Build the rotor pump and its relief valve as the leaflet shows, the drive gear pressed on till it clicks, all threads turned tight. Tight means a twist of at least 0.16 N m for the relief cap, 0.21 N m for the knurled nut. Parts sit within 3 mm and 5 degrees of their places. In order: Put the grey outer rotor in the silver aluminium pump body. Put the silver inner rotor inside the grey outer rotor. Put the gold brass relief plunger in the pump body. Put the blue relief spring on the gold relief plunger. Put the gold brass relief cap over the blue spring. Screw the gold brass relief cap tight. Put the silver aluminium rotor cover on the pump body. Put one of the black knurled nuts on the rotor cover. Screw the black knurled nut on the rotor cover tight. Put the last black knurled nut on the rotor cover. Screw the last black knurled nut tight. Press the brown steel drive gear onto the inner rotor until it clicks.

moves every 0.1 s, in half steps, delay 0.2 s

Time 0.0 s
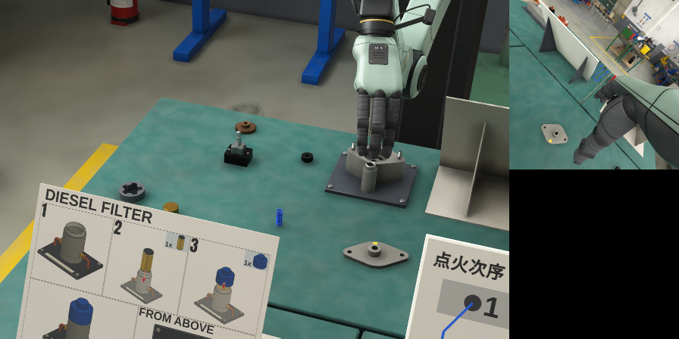C535 R559704575500600500495500400115t519487648i527625649m505626650r484626645e579715651

hold
Rm500498500
Ri497500500m500477498r500488501
Ri495500500m501448482r500451492
Ri493500499m502435455r502430465
Rm502453449r503440438
Rm502479464r504471444
Rm501495486
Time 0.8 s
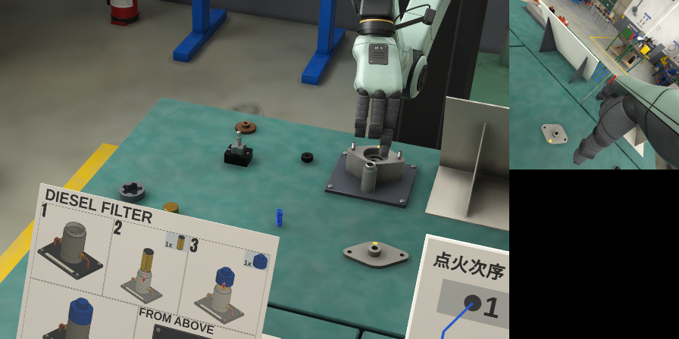C535 R559704575500600500495500400082t519487647i520621650m507555602r487550598e579715651

Rm500498492r500500491
Rm500500494r500500498
B500500498
B499500491
B497500482
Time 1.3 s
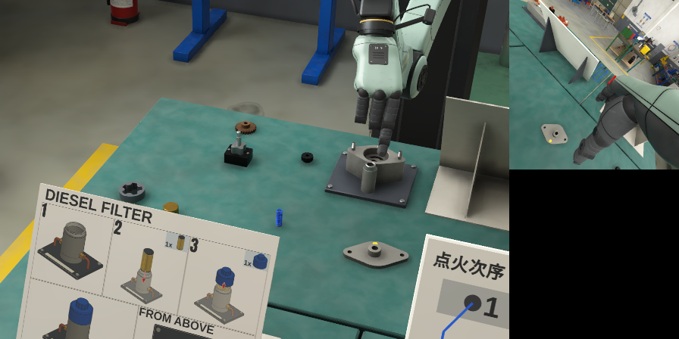C535 R559704575500600500495500400080t520487647i520621650m508553590r487548580e579715651

B495500474
R497498503 B494500466
R497498503 B494500458
B493500452
B492500446
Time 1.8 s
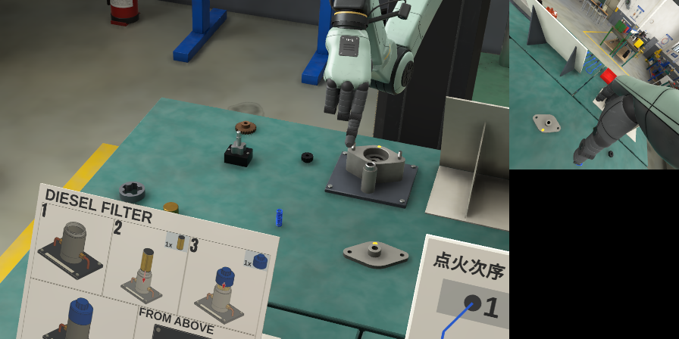C535 R541704585500600500484500401080t520487647i520621650m508553590r487548580e570715658

R499500501 B491501442
B490501438
B489501436
B489501435
B490501435
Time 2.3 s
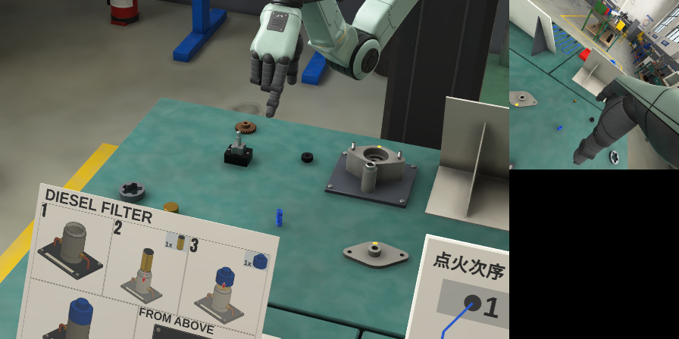C535 R508704611500600500462500407080t520487647i520621650m508553590r487548580e552715676

B490501436
B490501438
B490501441
B491501446
B492500452
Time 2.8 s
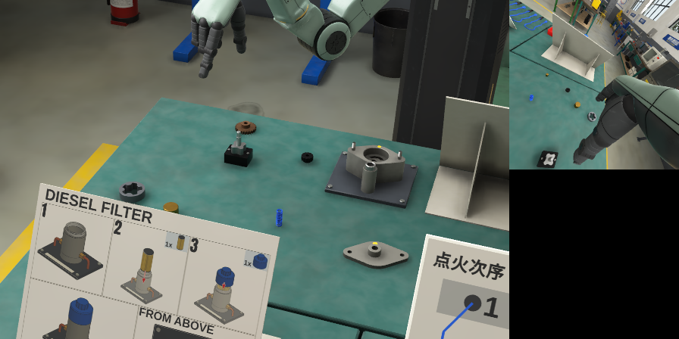C535 R481704647500600500441500419080t520487647i520621650m508553590r487548580e539715700

B494500458
B495500464
B496500472
R501500499 B497500480
R503500497 B498500489
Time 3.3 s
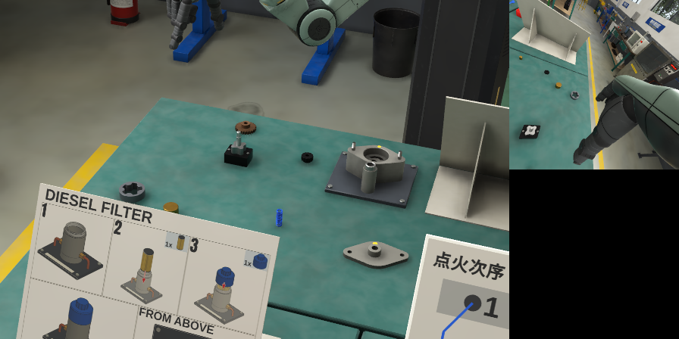C535 R468704674500600500429500429080t520487647i520621650m508553590r487548580e534715715

hold
R502500496
hold
hold
hold
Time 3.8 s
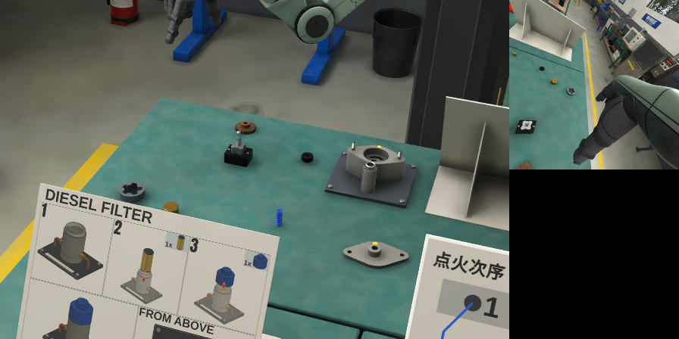C535 R467704675500600500428500430080t520487647i520621650m508553590r487548580e534715717

R496506490t500503501i500498500
R489512477t500506501i500494500
R481520463t500509501i500492500
R473526451t500511500i500493499
R468534437t500511500i500493499
